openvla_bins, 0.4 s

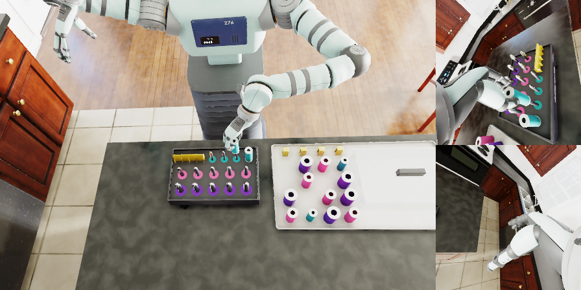R -370 -264 845, 10 47 88, -58 75 -34, 81, tips 13 -10 103, 18 89 104, 3 90 105. L 53 -12 1000, 10 48 87, 72 -64 27, 19, tips 13 -25 104, 18 -56 105, 3 -57 105. Base. Camera 1046, -10 -47 -88

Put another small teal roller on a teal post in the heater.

128 128 128 128 128 128 255 128 128 128 128 128 128 128 128 128 131 139 151 128 127 126 14 128 128 128 128 128 128 128 128 128 128 128 128
